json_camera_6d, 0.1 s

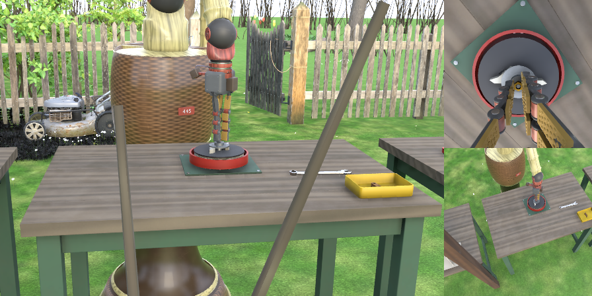R -8 -39 1516, -2 96 27, 45 -23 86, 11. Base. Camera 455, 2 -96 -27
{"arm": {"position": [-0.008, -0.039, 1.516], "rotation": [-0.894, -0.138, 0.427, 0.448, -0.231, 0.864], "gripper": 0.011}, "base": [0.000, 0.000, 0.000]}

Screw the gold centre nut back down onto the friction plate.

{"arm": {"position": [-0.007, -0.040, 1.516], "rotation": [-0.586, -0.230, 0.777, 0.810, -0.143, 0.568], "gripper": 0.007}, "base": [0.000, 0.000, 0.000]}
